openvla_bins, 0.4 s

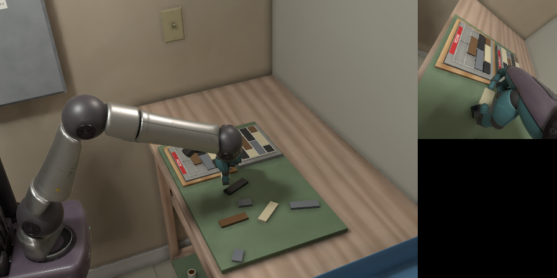R 46 107 1464, 10 80 59, -5 -58 81, 21, tips 17 22 107, 17 70 108, 7 45 63, -10 42 56, -22 42 51. Base. Camera 969, -7 -83 -56

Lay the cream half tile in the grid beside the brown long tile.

91 113 167 128 97 105 15 128 128 128 128 128 128 128 128 128 128 128 128 128 128 128 128 128 128
